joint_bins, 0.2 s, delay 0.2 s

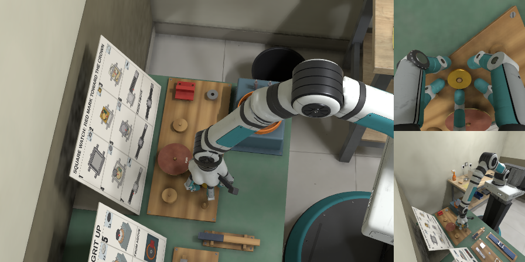R joints -14 55 97 0 27 4, 581 130 23, 0 0 -100, 98 18 0, 51, tips 0 -34 146, 32 -10 146, 20 27 146, -19 27 146, -31 -10 146. Torso joints 830. Base. Camera 349 761 1778, 16 -40 -90, -94 -35 -1

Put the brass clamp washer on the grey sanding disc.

128 128 128 128 128 128 68 128 130 128 126 128 128 127 126 128 129 127 128 129 128 128 128 128 128 128
